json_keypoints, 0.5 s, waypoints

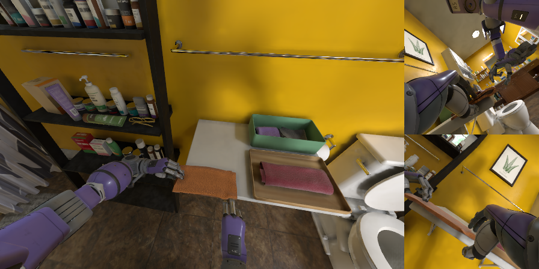R 329 -47 18, 72 0 -69, 69 0 72, 44, tips 15 17 124, 24 77 126, 6 76 125, -10 40 66. L 435 152 7, 0 -85 -53, 0 53 -85, 12, tips 15 -33 124, 24 -61 125, 7 -60 126, -10 -40 66. Base. Head 9 45. Camera 174 13 533, 70 11 -70, 16 -99 0
{"right": {"points": [242.4, -47.6, 101.5, 306.6, -47.4, -4.8, 351.1, -47.2, 41.4], "thumb": [14.8, 17.3, 124.4], "index": [23.7, 76.7, 125.6], "middle": [6.3, 76.2, 125.1], "ring": [-10.3, 39.9, 65.7]}, "left": {"points": [434.3, 253.2, 71.0, 434.5, 160.1, -6.5, 434.7, 142.9, 21.0], "thumb": [15.4, -33.4, 124.4], "index": [23.9, -61.3, 125.5], "middle": [6.7, -60.2, 126.0], "ring": [-9.8, -40.4, 66.3]}, "base": [0.0, 0.0, 0.000], "head": [0.161, 0.779]}

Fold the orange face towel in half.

{"right": {"points": [242.4, -47.6, 101.5, 306.4, -47.4, -5.0, 351.3, -47.1, 41.6], "thumb": [14.9, 17.4, 124.4], "index": [23.7, 76.7, 125.5], "middle": [6.2, 76.3, 125.0], "ring": [-10.4, 39.8, 65.7]}, "left": {"points": [434.2, 254.1, 74.7, 434.5, 157.8, 2.4, 434.6, 147.1, 19.4], "thumb": [15.4, -42.0, 123.8], "index": [23.2, -50.7, 125.0], "middle": [5.9, -49.3, 125.1], "ring": [-9.8, -40.4, 66.8]}, "base": [0.1, 0.0, 0.000], "head": [0.163, 0.779]}
